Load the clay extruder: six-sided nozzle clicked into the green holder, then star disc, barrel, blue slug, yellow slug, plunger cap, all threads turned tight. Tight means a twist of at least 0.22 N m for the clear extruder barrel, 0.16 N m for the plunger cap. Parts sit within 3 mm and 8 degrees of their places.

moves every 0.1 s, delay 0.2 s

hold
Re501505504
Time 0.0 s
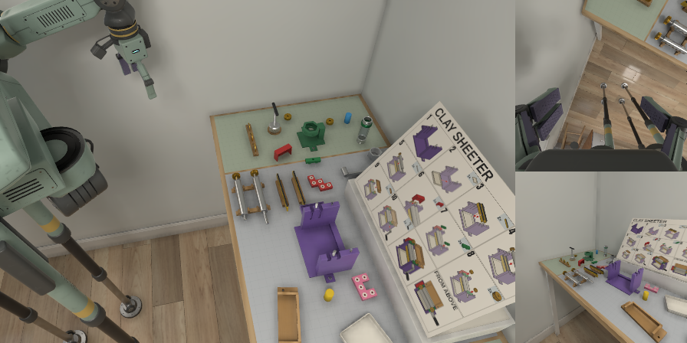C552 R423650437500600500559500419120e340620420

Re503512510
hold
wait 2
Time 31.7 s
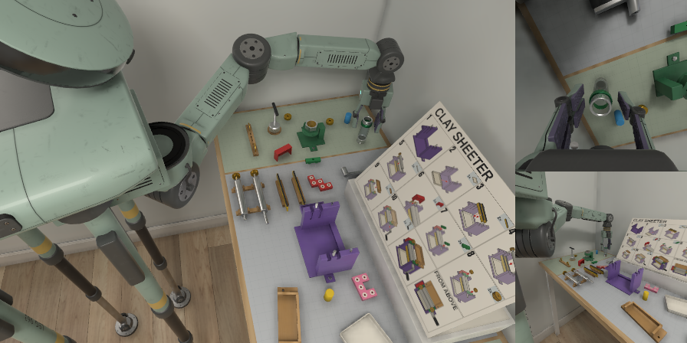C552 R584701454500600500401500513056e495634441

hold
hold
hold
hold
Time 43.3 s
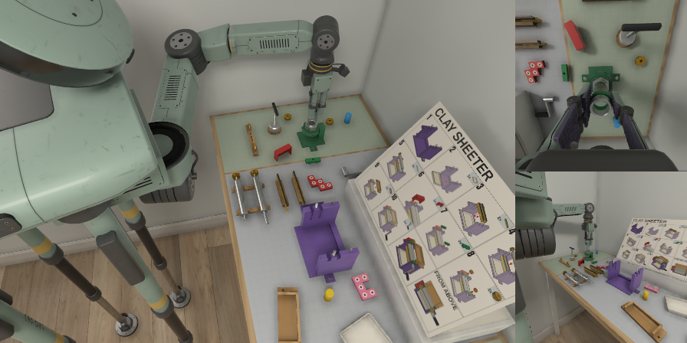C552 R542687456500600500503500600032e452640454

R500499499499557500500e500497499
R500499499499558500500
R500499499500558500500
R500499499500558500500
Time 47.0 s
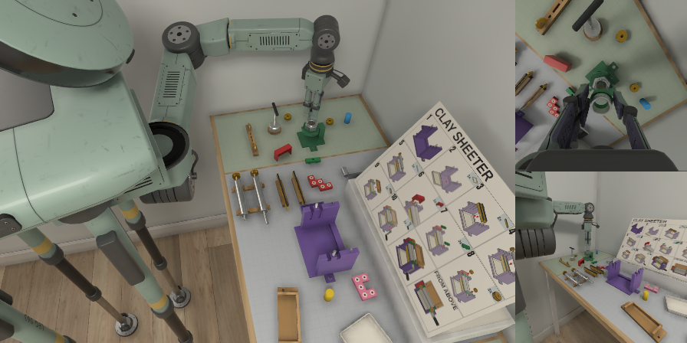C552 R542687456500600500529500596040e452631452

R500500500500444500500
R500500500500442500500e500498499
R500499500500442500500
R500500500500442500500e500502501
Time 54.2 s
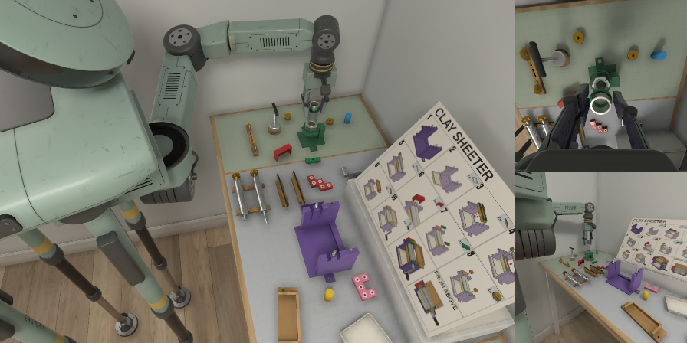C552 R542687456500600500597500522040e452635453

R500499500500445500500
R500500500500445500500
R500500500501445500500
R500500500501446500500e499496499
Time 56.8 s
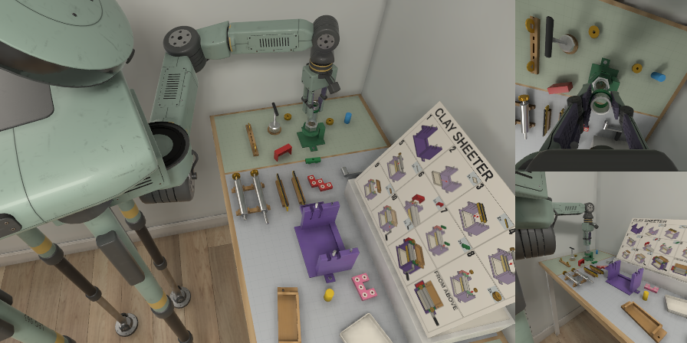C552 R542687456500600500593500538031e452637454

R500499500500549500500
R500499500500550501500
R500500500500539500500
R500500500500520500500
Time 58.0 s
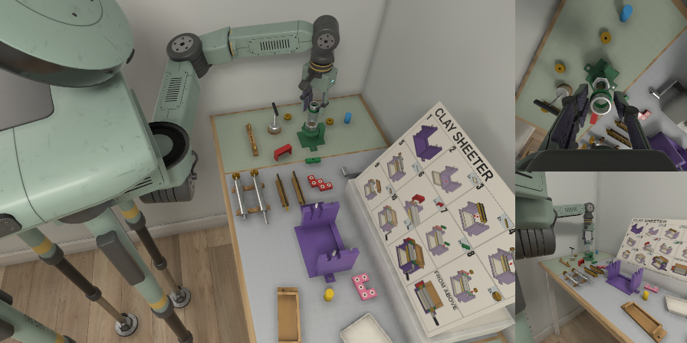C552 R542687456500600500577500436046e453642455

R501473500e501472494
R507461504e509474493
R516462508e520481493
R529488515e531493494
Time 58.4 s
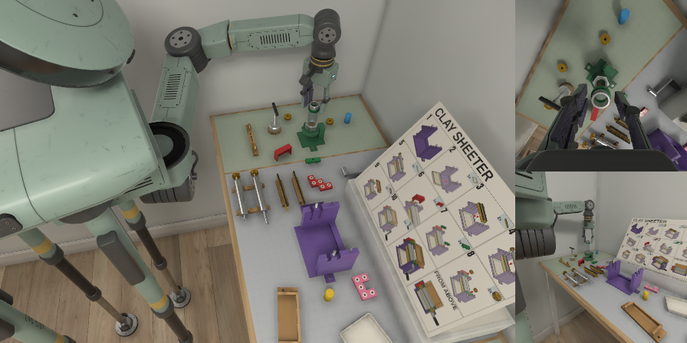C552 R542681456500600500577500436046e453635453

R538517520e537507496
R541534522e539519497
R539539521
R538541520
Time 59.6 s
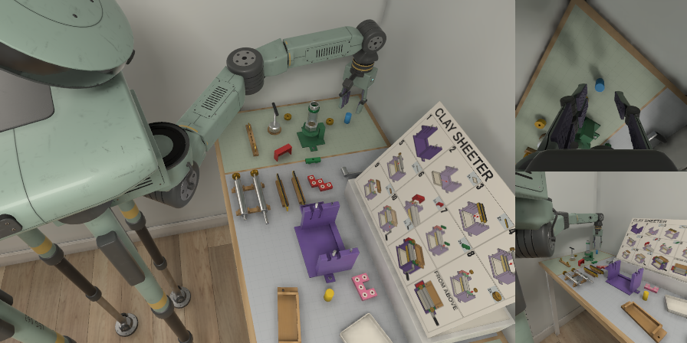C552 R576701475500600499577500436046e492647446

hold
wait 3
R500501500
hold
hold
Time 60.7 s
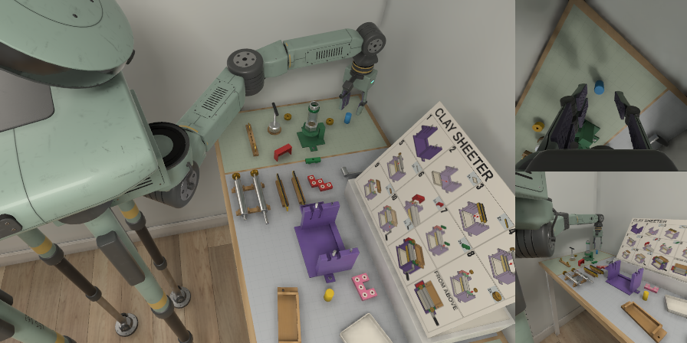C552 R576703475500600500576500436046e491648446

R499515501
R499508500
R500503500
hold
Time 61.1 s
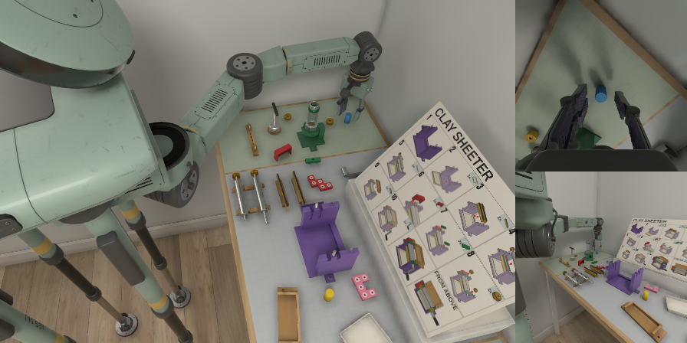C552 R576710476500600500577500436046e491651447

hold
R500500500500500500471
hold
hold
hold
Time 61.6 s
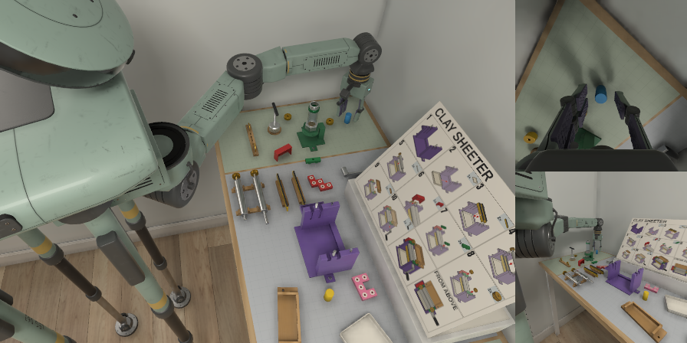C552 R576710476500600500577500436044e490651447

hold
hold
R500497500
R500486500
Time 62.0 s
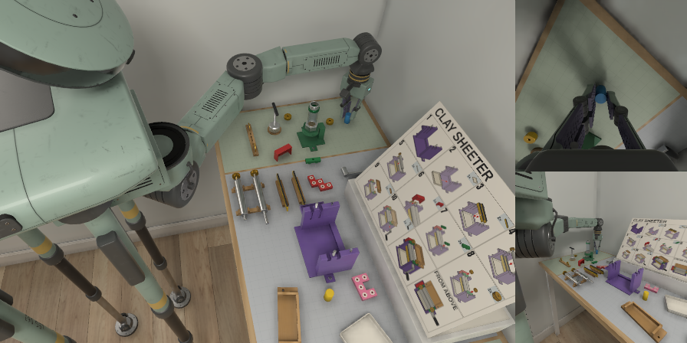C552 R576710476500600500577500436019e490651447

R499472500
R498457499
R495448497
R485448491
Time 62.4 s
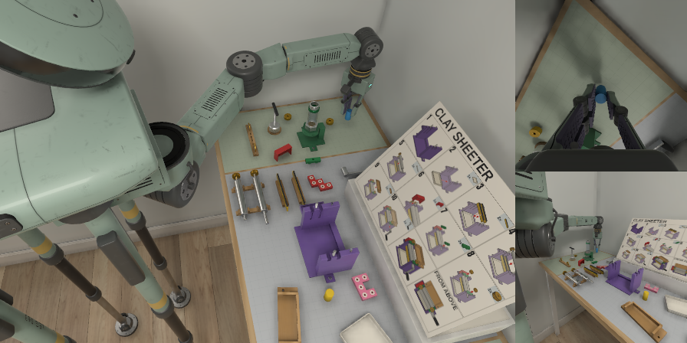C552 R576702476500600500576500436019e490646446

R474452486
R465460481
R459468477
R456474475
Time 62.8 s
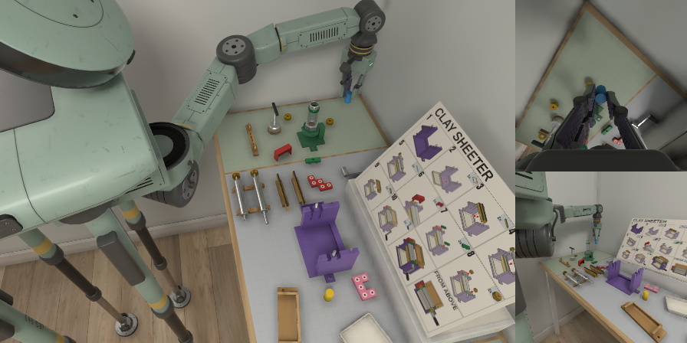C552 R568680471500600501577500436019e479635448

R455477475
R459484478
R468492483
R480502488
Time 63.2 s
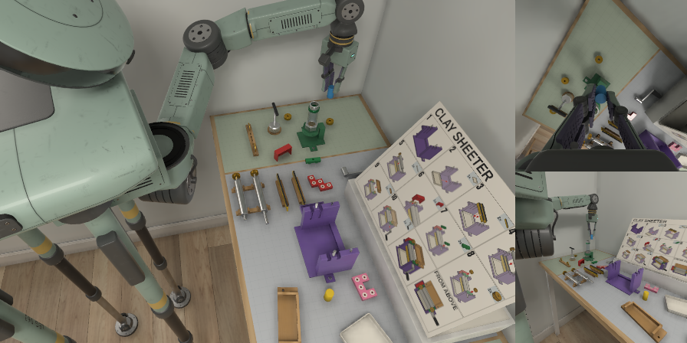C552 R551670461501600501576500436019e464630451

R490509493
R496508497
hold
R500500500
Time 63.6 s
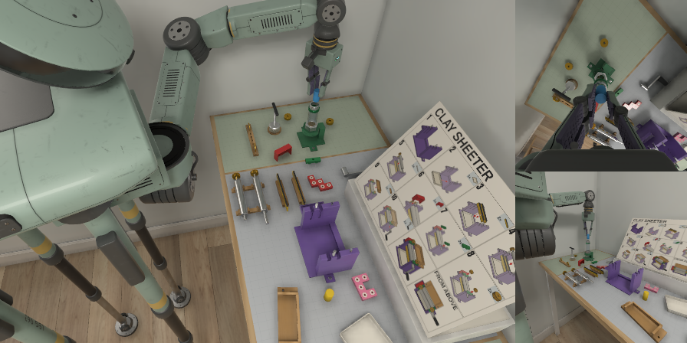C552 R542670456500600500577500436019e454630452

hold
hold
R500502500
R500504500
R500505500
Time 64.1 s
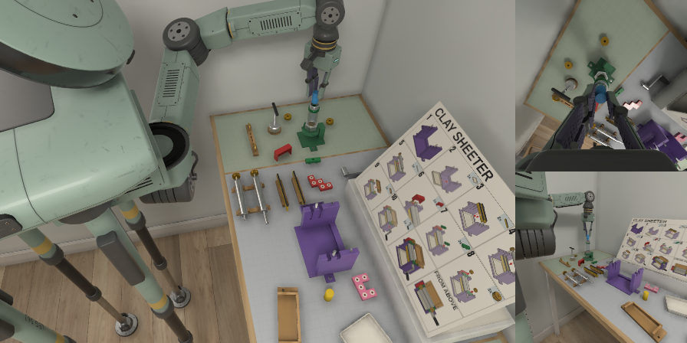C552 R542670456500600500577500436019e454630452

R500505500
R500506500
R500506500
R500506500
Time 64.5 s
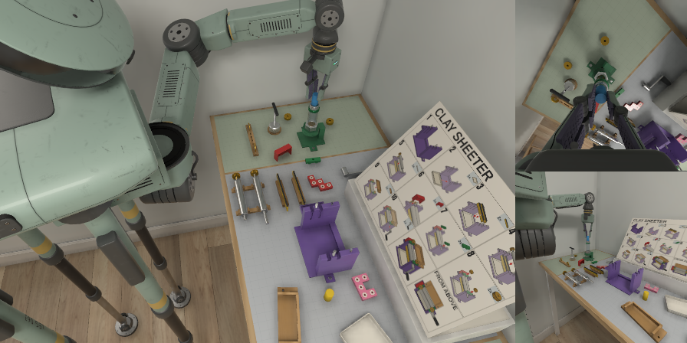C552 R542673456500600500577500436019e454631452

R500506500
R500506500
R500505500
R500505500
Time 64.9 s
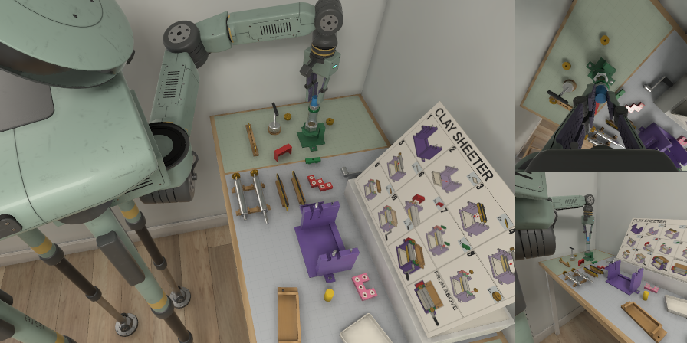C552 R542675456500600500576500436019e453632453

R500506500
R500505500
R500503500
hold
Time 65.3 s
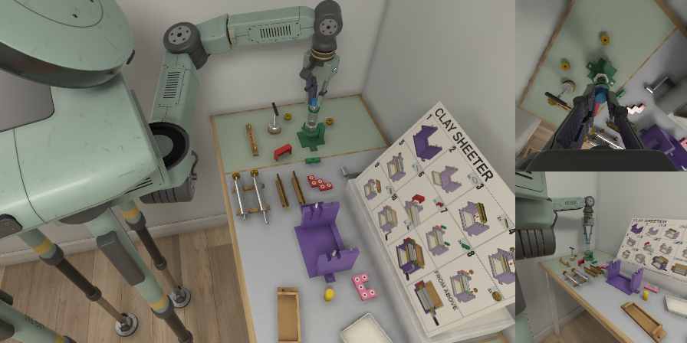C552 R542678456500600500576500436019e453633453

hold
hold
R500500500500500500527
hold
hold
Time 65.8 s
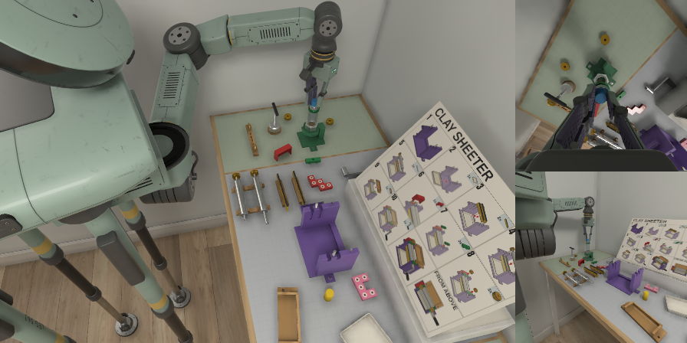C552 R542678456500600500577500436019e453634453

hold
hold
hold
R500495496500499500500
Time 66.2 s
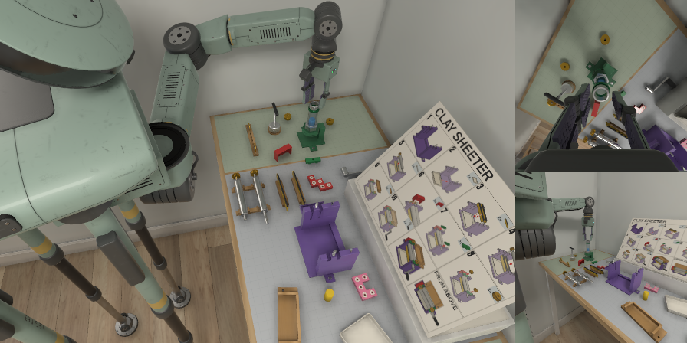C552 R542678456500600500577500436045e453634453

R500487487500498500500
R500485472500497500500
R500489455500496500500
R500495445500495500500
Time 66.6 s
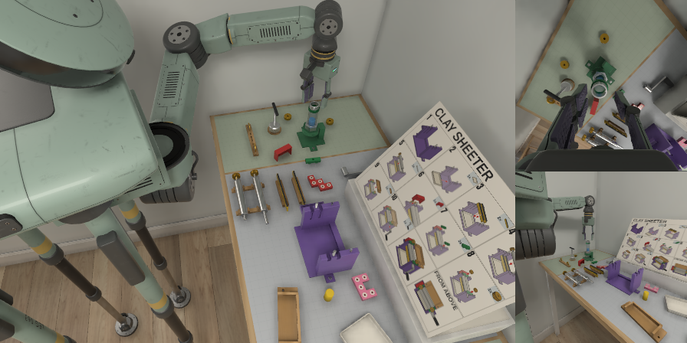C552 R542676453500600500577500437046e453632452

R500498441500494500500
R500500441500494500500
R500501441499495500500
R500502442499495500500e517487493
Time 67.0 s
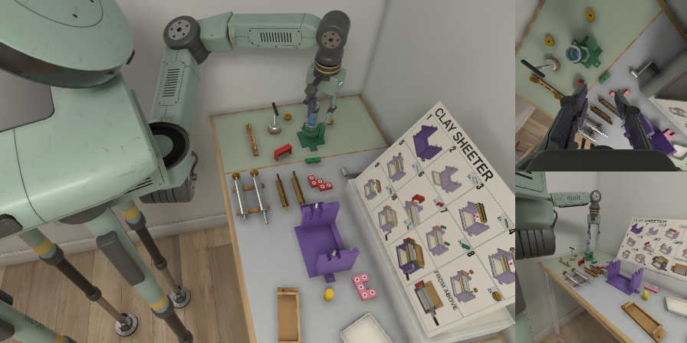C552 R542673432500600501582500443046e455628451

R499502441499495500500e521487492
R500502441499495500500e530501495
R500502442499495500500e534503493
R500502440499495500500e537499489
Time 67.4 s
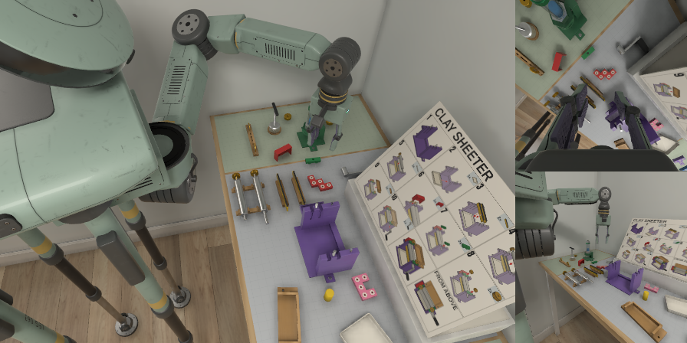C552 R542673406500600501586500449046e463622448

R500501440499494500500e541502487
R500501442499494500500e542500483
R500502442499495500500e546505479
R500501443500495500500e545502475
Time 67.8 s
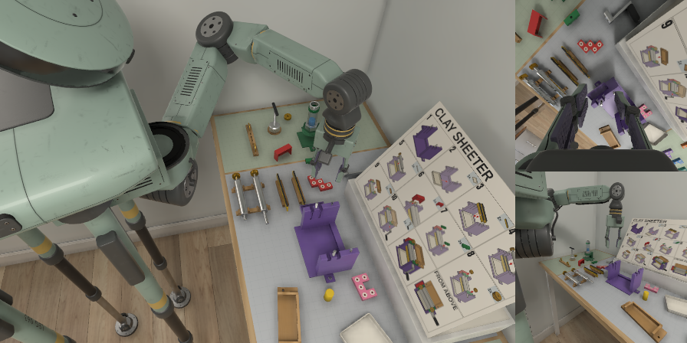C552 R543674377500600500591500458046e484622442

R501501442499495500500e546502470
R501501441499495500500e546504467
R500503441499495500500e541500463
R499508444499495499500e539505461
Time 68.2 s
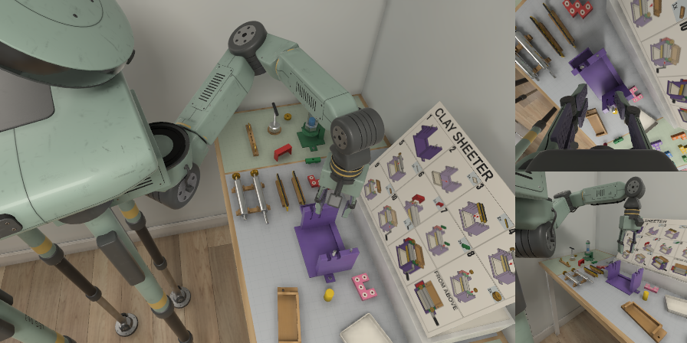C552 R544674352500600501593500465046e505623429

R499514445499494499500e539512459
R500527455500494500500e532515466
R501542470500495500500e522517478
R500546485499495500500e512517491
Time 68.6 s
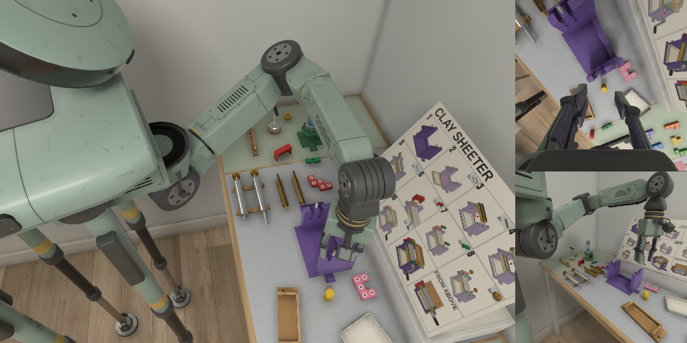C552 R544679328500600500596500472046e521627413

R500541496499495500500
R500532501499496499500
R500523501499497499500
R500514501500497500500
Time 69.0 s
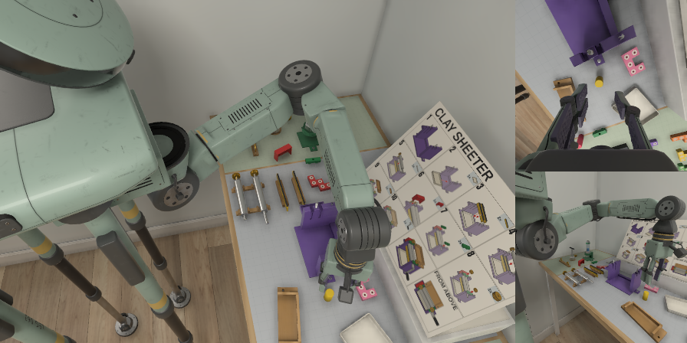C552 R544697322500600501598501480046e525633410

hold
R500501500
hold
hold
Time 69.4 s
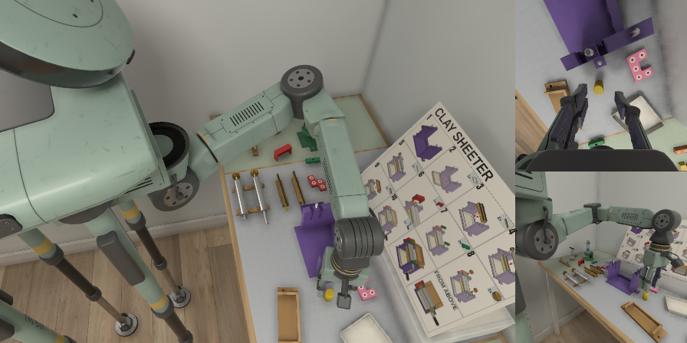C552 R544702322500600501599500483046e526635410

hold
R497502501
R495505502
R497511502
R499516501
R500516500
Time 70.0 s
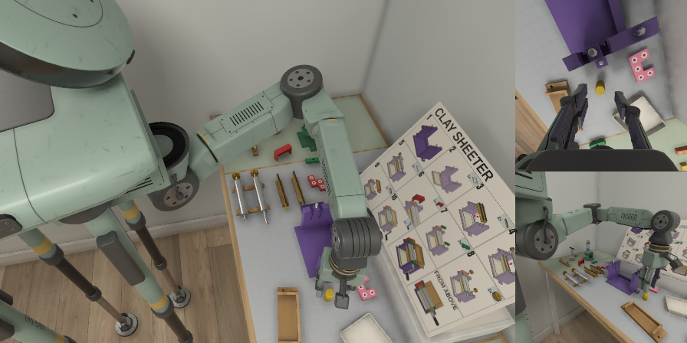C552 R543703322500600500599500483046e526635411

R500513500
R500507500
hold
hold
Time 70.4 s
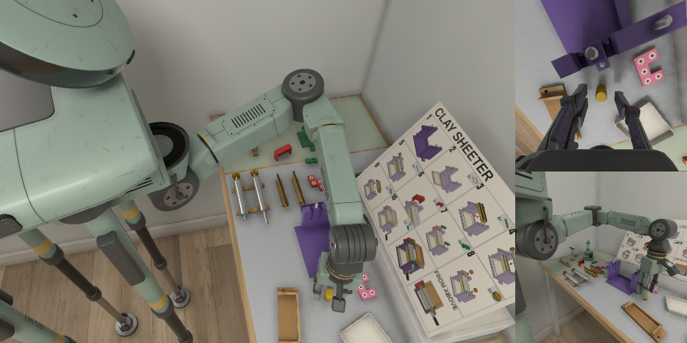C552 R543710323500600500599500483046e526638411

R500500500499500500471
hold
hold
hold
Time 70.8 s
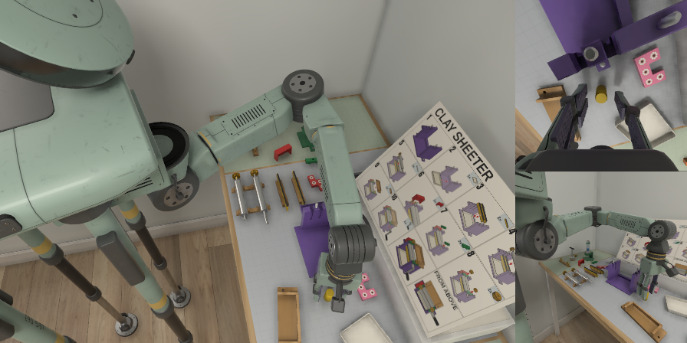C552 R543710323500600500599500483046e526638411

hold
hold
hold
hold
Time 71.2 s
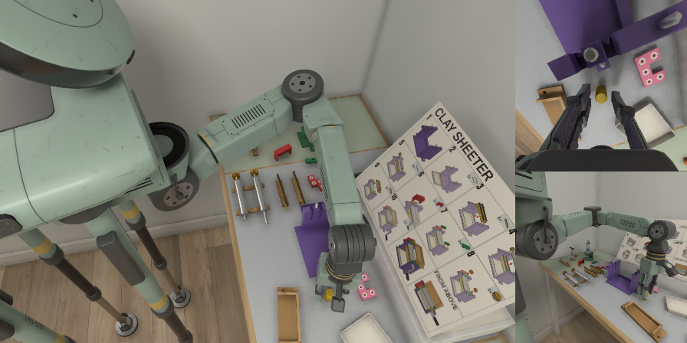C552 R543710323500600500599500483026e526638411

hold
hold
R500498500
R500486500
R500471500
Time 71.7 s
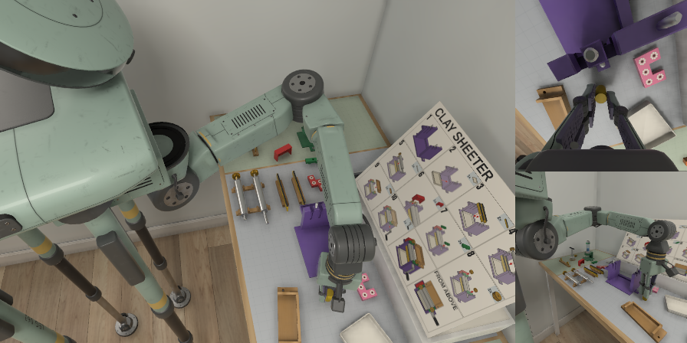C552 R543710323500600500599500483019e526638411

R500455500
R500445501
R500442509
R500446519
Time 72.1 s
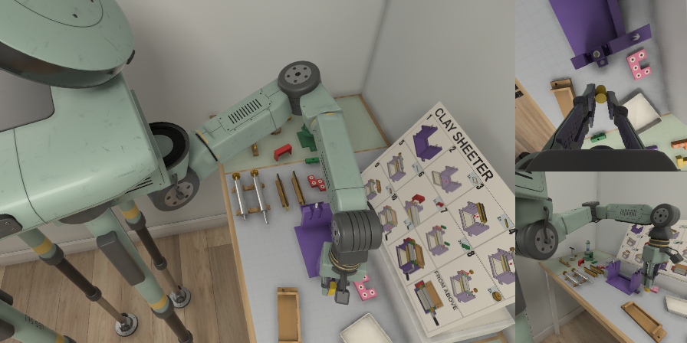C552 R543695323500600499599500483019e525633412

R501459536
R501474551
R501487559
R501493562
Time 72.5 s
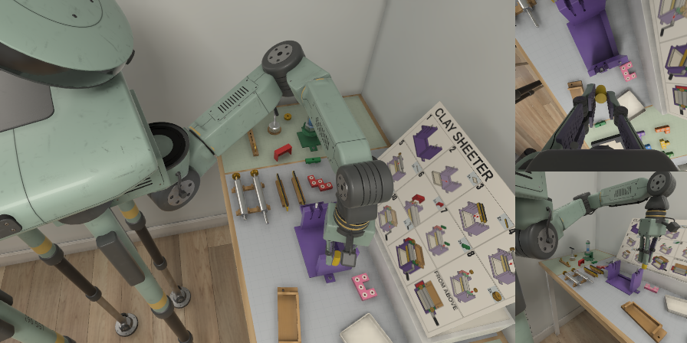C552 R542674337500600499599499483019e513625422

R501497561
R501498562
R501498561e457505529
R501498563e453499525
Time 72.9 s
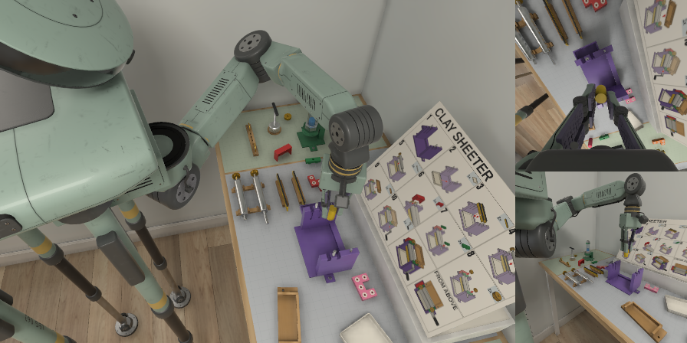C552 R542672363500600499598499483019e496630439

R501497560e458502520
R501497562e456495515
R501497561e458494512
R501497561
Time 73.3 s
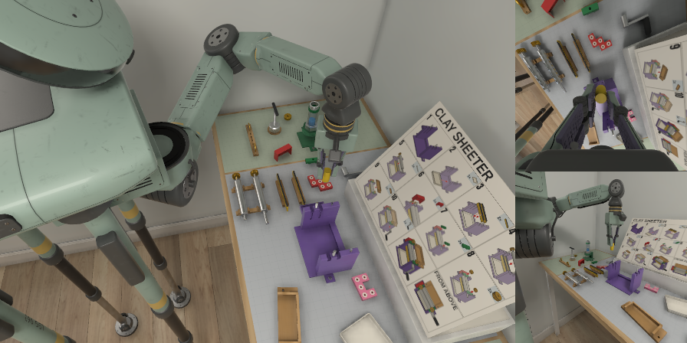C552 R542671390500600499598500483019e476630448

R501497560e468497506
R502498560e471493503
R501497560e477499503
R501497561
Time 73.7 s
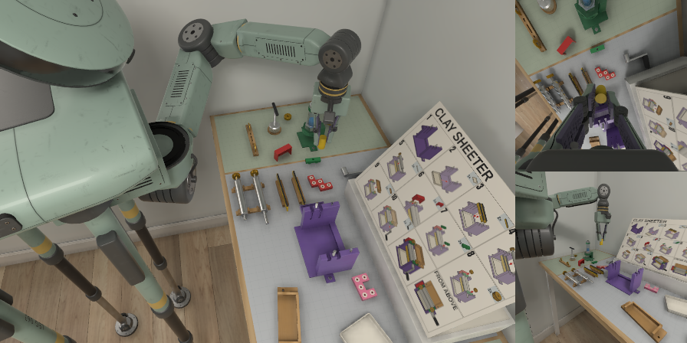C552 R542669413500600499599500483019e464630451

R501498561501500500500e487500501
R501498559e488490498
R501499550e493492498
R501502538
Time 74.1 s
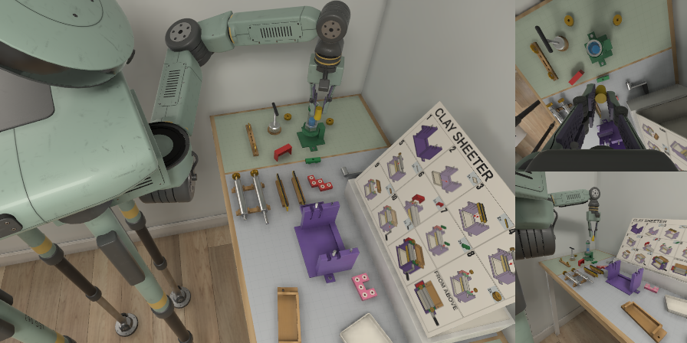C552 R542668440500600499598500483019e456630452

R502506525
R501507515
R501504507
hold
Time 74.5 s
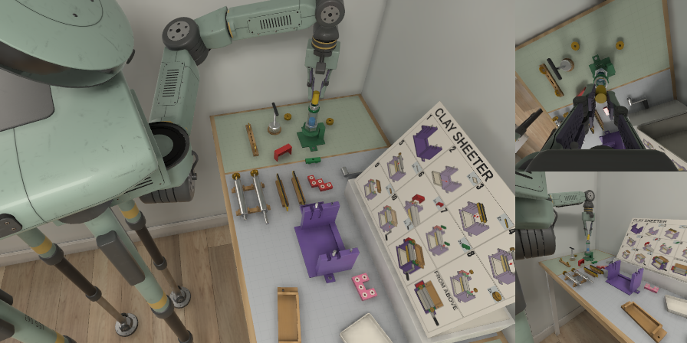C552 R541670455500600499598500483019e454630452

hold
hold
R500500499
hold
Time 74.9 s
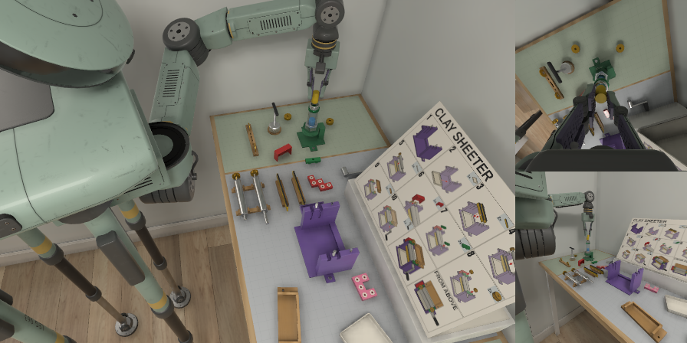C552 R542670456500600500598500483019e454630452

R500502500
R500504500
R500505499
R500505499
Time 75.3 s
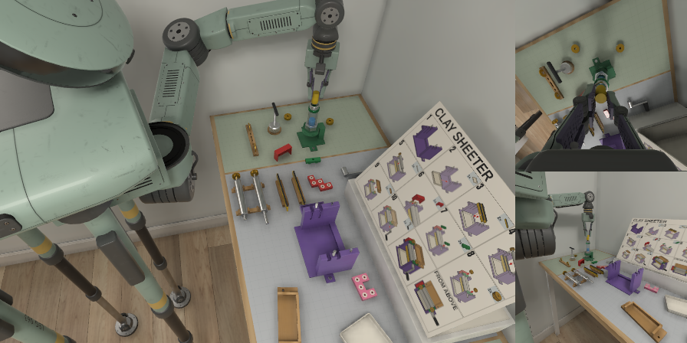C552 R542671456500600500598500483019e454630452

R500505500
R500506500
R500506500
R500506500
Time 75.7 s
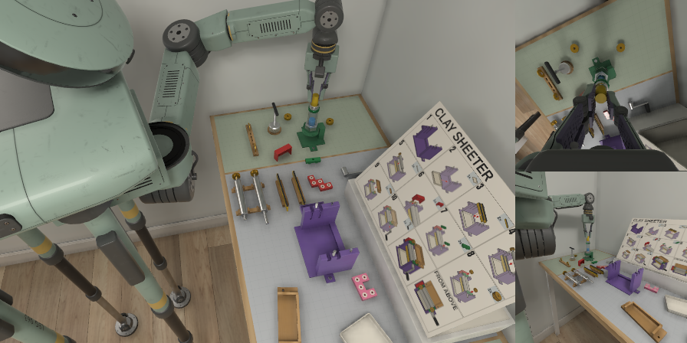C552 R542673456500600500599500483019e453631452

R500506500
R500506500
R500505500
R500505500
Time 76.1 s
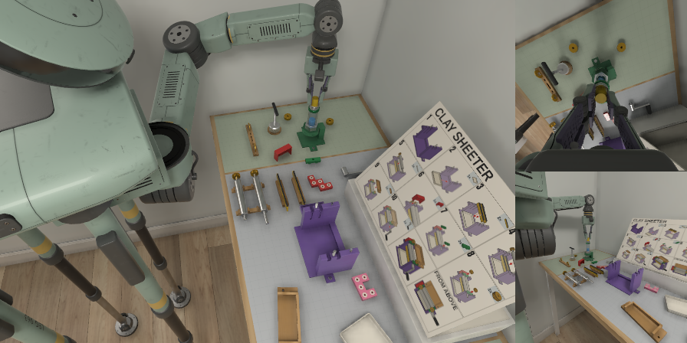C552 R542676455500600500598500483019e453632453

R500505500
R500504500
hold
hold
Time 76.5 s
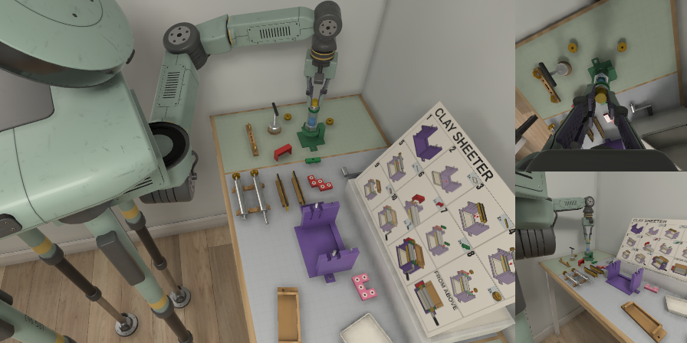C552 R542678455500600500599500483019e453634453

R500499500
R500499500500500500514
hold
hold
hold
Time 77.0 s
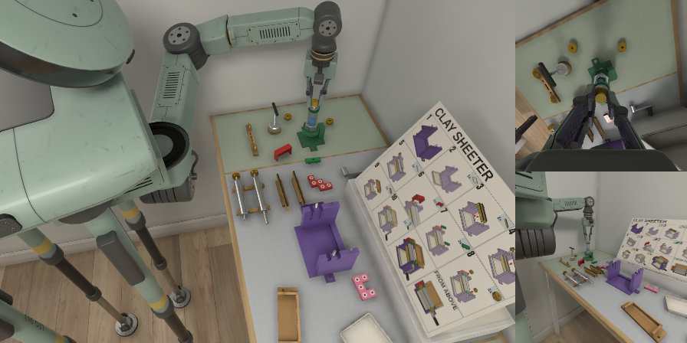C552 R542678455500600500599500483023e453634453

hold
hold
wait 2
R495490502500497500529
R487482505500493500500
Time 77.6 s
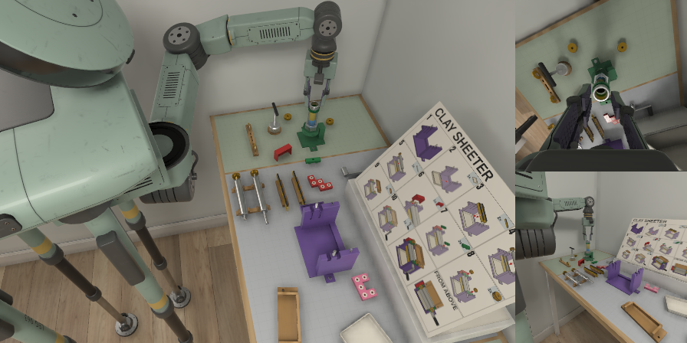C552 R542678455500600500599500483033e453634453

R471487512500490500500
R457501517500489500500
R451514519500488500500
R453522518500487500500
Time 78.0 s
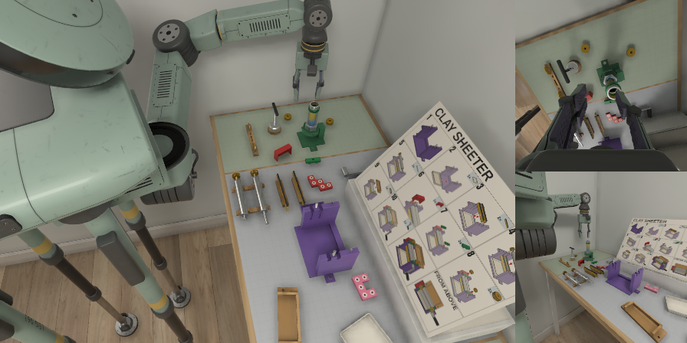C552 R530674460500600500600500496058e442632452

R465525514500487501500
R478524509500488501500
R489521505500490501500
R496516502500493500500
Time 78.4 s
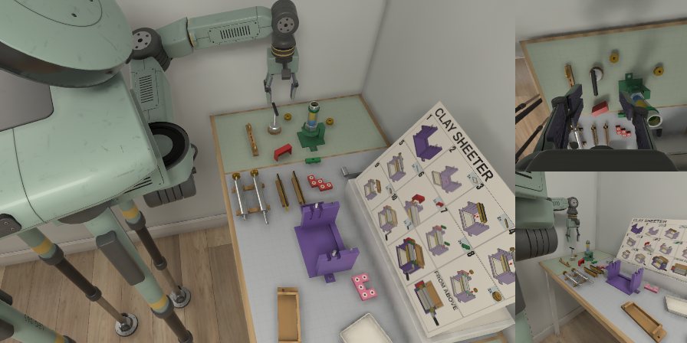C552 R515682465500600500599500513062e428636451

R499509500500496500500
hold
R500500500
hold
